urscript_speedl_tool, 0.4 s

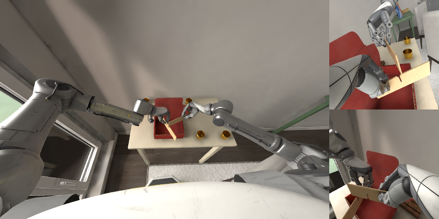R 127 587 393, -57 80 -18, -42 -9 90, 0, tips 17 42 134, 26 56 136, 7 56 135, -12 46 60. L 7 656 391, 16 98 -13, -84 7 -53, 0, tips 17 -42 134, 25 -56 136, 7 -58 136, -11 -47 60. Base. Head -6 53. Camera 799, 0 80 60, 100 0 0

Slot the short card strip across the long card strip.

speedl(in_tool([0.084, 0.013, 0.072, 0.04, 0.01, -0.10]), a=5) # right
rq_move(255) # right
set_thumb([0.000, 0.001, -0.002]) # right
set_index([0.000, 0.000, 0.000]) # right
set_middle([0.000, 0.000, 0.000]) # right
set_ring([0.000, 0.000, 0.000]) # right
speedl(in_tool([-0.001, 0.000, 0.000, 0.00, 0.00, 0.00]), a=5) # left
rq_move(255) # left
set_thumb([0.000, 0.000, 0.000]) # left
set_index([0.000, 0.000, 0.000]) # left
set_middle([0.000, 0.000, 0.000]) # left
set_ring([0.000, 0.000, 0.000]) # left
set_base([0.000, 0.000, 0.000])
set_head([0.00, 0.00])
